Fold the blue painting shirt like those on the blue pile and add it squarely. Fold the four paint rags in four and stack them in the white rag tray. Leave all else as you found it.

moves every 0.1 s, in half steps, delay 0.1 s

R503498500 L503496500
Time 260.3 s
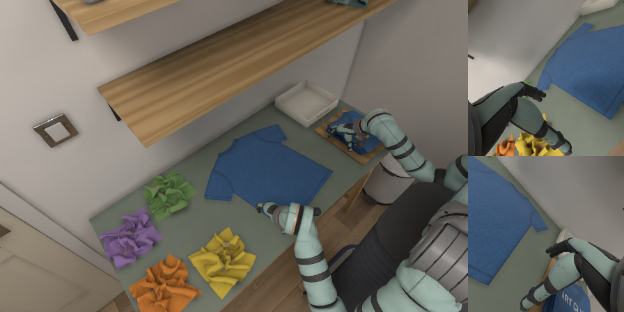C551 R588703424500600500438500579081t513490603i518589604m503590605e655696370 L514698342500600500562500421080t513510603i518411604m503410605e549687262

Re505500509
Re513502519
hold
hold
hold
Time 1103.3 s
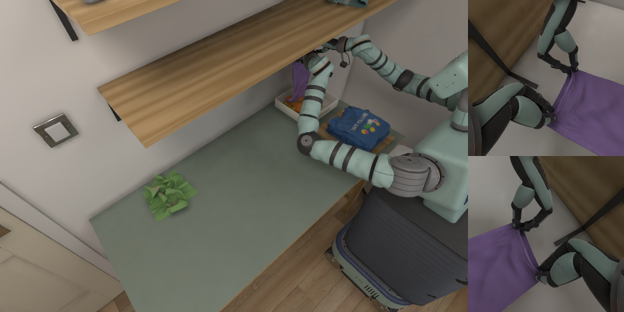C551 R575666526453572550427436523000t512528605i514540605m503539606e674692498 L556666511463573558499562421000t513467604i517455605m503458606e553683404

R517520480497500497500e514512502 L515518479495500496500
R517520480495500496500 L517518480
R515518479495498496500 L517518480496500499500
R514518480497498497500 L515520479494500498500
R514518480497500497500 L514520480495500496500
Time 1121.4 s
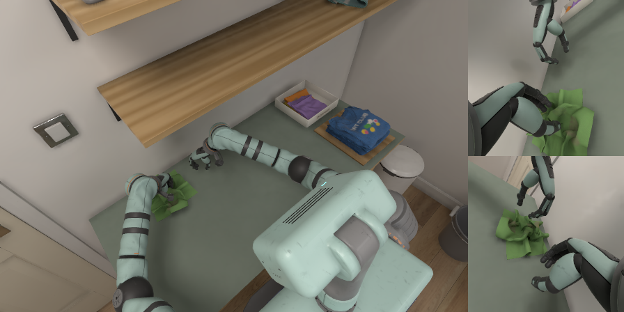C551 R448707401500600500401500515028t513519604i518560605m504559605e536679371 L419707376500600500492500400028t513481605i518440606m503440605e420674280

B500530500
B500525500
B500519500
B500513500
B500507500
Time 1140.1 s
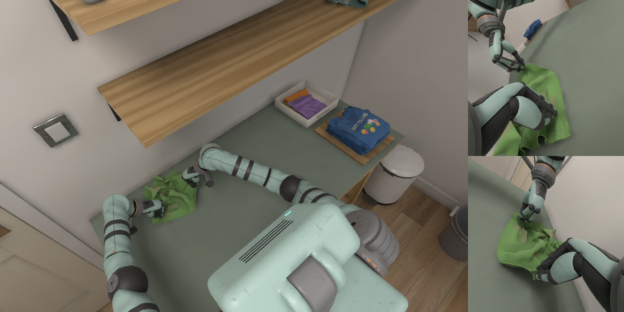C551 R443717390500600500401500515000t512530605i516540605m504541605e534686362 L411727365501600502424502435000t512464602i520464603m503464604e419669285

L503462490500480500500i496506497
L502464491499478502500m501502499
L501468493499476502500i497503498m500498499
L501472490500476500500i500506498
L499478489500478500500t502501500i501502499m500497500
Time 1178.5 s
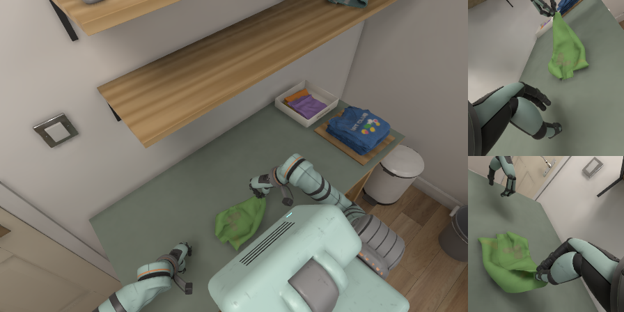C551 R505695363497600501406496534000t511530605i516539604m504540605e577705348 L445711316500600500483500401036t513485604i518436606m503437605e392658238

L518506515506502500500
L529510524510502498500
L538514532511502496500
L544516537513504497500
L549518541514504499500
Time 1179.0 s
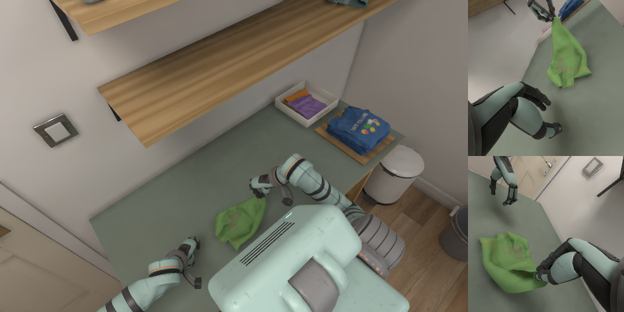C551 R505695363497600501406497534000t511530605i516539604m504540605e577705348 L453715324502600508481508402036t513485604i518436606m503437605e395667245

L551520542514504496500
L551520542514504496500
L549520541515504497500
L549520541515504497500
L546518539514504496500e534538528
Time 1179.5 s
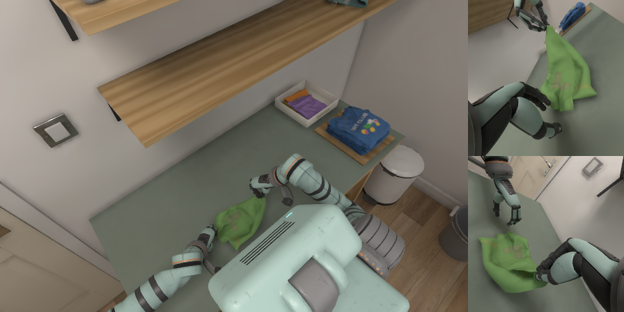C551 R505695363497600501406497534000t511530605i516539604m504540605e577705348 L466721337505598521477521405036t513485604i518436606m503437605e405681255

L540514533513504497500e531530526
L531512526510502498500e524524518
L521508518507502498500
L511502509
L504498501503500500500
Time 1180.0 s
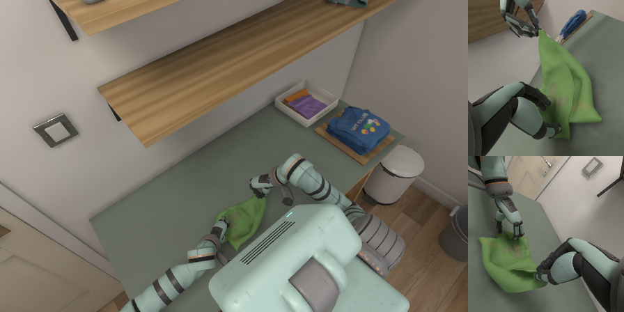C551 R505695363497600501406496534000t511530605i516539604m504540605e577705348 L474724345507596528476529407036t513485604i518436606m503437605e410687260

hold
hold
R498500496 L498500496503500500500
R497502495 L498504496504500498500
R495504491 L498506496507500498500
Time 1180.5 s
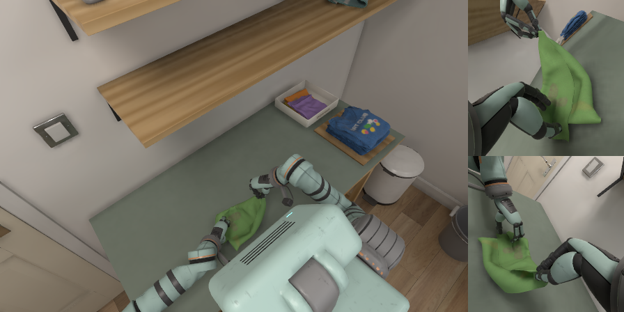C551 R504696363497600501406496534000t511530605i516539604m504540605e577706347 L474725345508595530476531408036t513485604i518436606m503437605e411688259

R493504489 L498510496510500498500
R493506489 L497512497511500496500
R493506489 L497512497511500496500
R494504492 L498508496508500499500
R495502493 L500506497506500500500
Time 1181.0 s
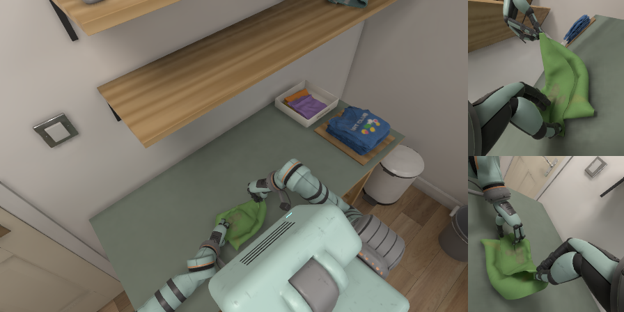C551 R503698361497600501406496534000t511530605i516539604m504540605e575708345 L473728344510592538477539411035t513485604i518436606m503437605e412693253

hold
Lt500501501
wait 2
Lt499502501
hold
R500498497 L498502496t499503501
R497500495e490506494 L496502492
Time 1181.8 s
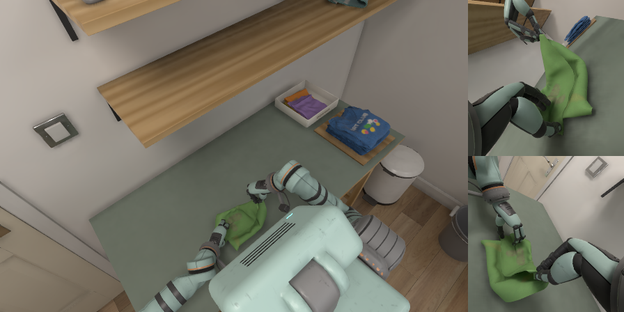C551 R502698360497600501406496534000t511530605i516539604m504540605e575708345 L473728344510592539477540411034t513483605i518436606m503437605e412694252

R495502493 L493502486502502501500t499505500
R492502491 L490502481500504500500
R492502488 L488502477t499507500
R492504488 L488500477500504500500t499508500
R492504488 L487500476t499509500
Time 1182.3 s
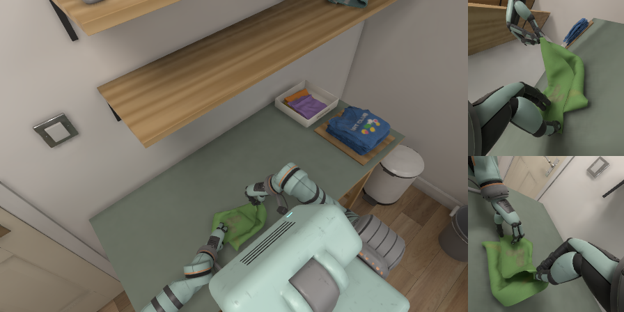C551 R501700358497600501406496534000t511530605i516539604m504540605e573710343 L471729340511591539475541412032t513481604i518436606m503437605e409692248

R491504489 L488500474500504500500t499509500
R491504489 L487500476t499509501
R492504488 L487502476500502500500
R492502488 L488502477500504500500t500509501
R492502491 L490502481
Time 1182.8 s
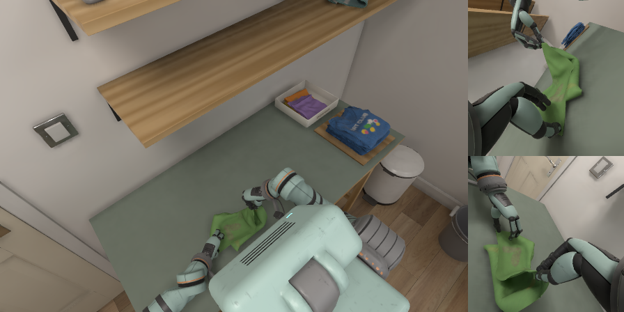C551 R498702356497600501406497534000t511530605i516539604m504540605e571711341 L468728334512591539472541413034t513483604i518436606m503437605e406690242

R494502492 L492502485500502500500
R497500495 L493502486t500510500
hold
R500498497 Lt499511500
hold
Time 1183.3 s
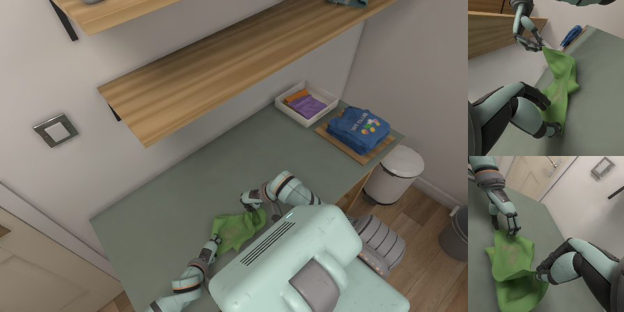C551 R497703354497600501406496534000t511530605i516539604m504540605e570712340 L466728331513591539471541414035t513484604i518436606m503437605e405689240

hold
hold
L498502499496500502500
L500502500489500504500t499511501
L502502501482498506500
L503500503478498508500
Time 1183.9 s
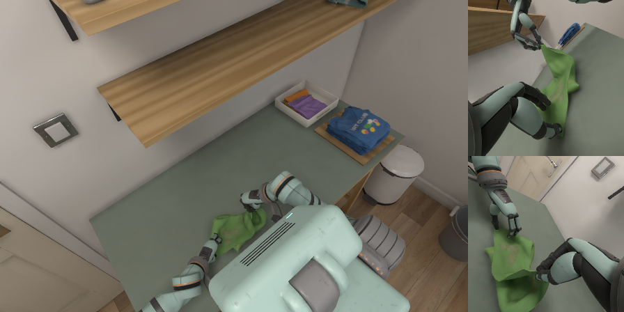C551 R497703354497600501406496534000t511530605i516539604m504540605e570712340 L466729332510594532470534411037t512486604i518436606m503437605e404686244

L502500504474498509500e492458559
L502500504471498510500t500506500
L502504504473498511500t500504500
L502506504477498509500t501500500
L502508501482498506500i500503500m500501500
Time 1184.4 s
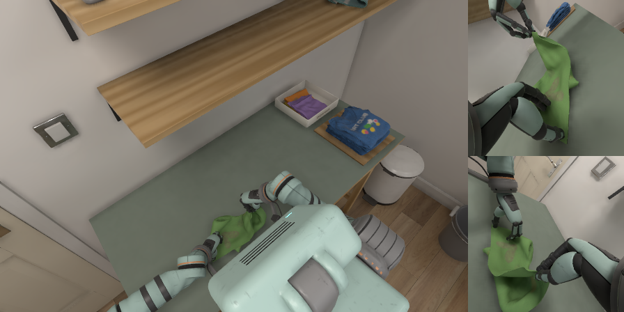C551 R497703354497600501406496534000t511530605i516539604m504540605e570712340 L466730332502600508471508405044t512493605i518436606m503437605e403676259

L502510501486498504500t501494499i500506499m500503499
Lt501490499i500507499m500504499
Lt502489499i500506499m500504499
Lt502489499i500505499m500504499
Lt502489499i500504499m500504500
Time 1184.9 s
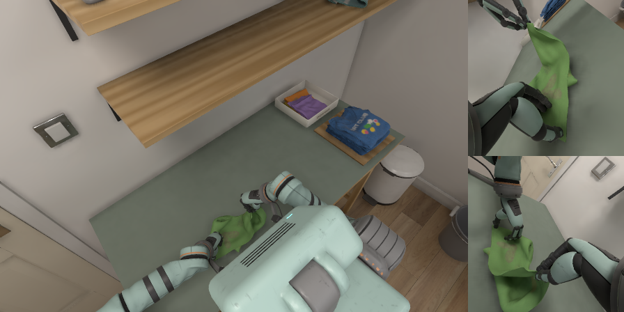C551 R497703354497600502406496534000t511530605i516539604m504540605e570712340 L466731332500600501471501404034t512489604i518444604m503441604e404674262

Lt501492500i500502500
Lt501495500
hold
Lt501495500m500501500
L502504501t501489499i500504499m500503500
L503504505t502483497i499508498m500505499
L502504507t502482497i499508498m500505499
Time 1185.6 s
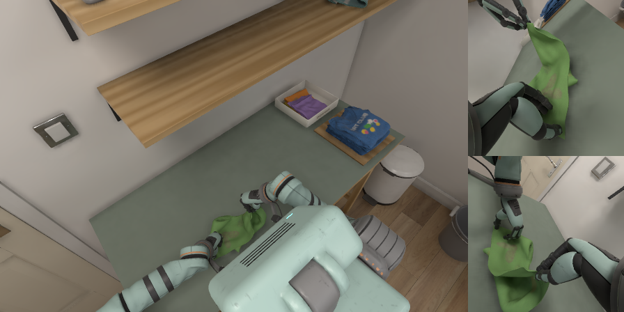C551 R497702354497600502406496534000t511530605i516539604m504540605e570712340 L467731333500600501471501404022t512483604i518450604m503447604e404674263

L502504507t502484497i499507498m500505499
L503502505t501490498i500505499m500504499
L505500504t501493499i500504500m500504500
L505498504t500495499i500504500m500503500
L503498505t500495499i500505499m500504500
